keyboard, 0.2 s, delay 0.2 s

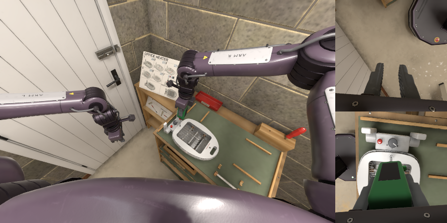R 81 502 366, 0 100 0, 50 0 86, 42. L -239 579 248, 0 100 -1, 26 -1 -96, 24. Base. Head 5 54. Camera 740, 0 81 58, 100 0 0

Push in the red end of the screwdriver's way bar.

R> f4 s1 x11 L> s1
